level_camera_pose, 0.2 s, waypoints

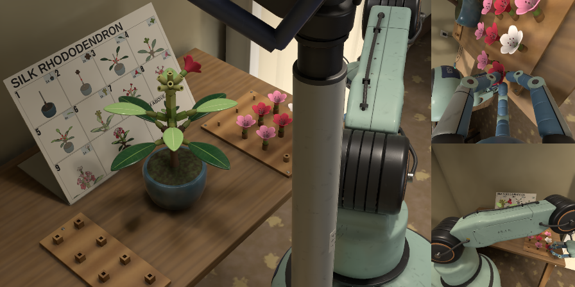R 264 958 1181, -64 60 -48, 47 80 37, 12, tips 0 -14 147, 13 7 147, -12 7 147. Base. Camera 1016, 0 66 75, 100 0 0
R566740545436560452547580537012t500500500i500500500m500500500 B500500500

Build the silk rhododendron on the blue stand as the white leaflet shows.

R566740545436560452547580537003t500505500i496498500m505497500
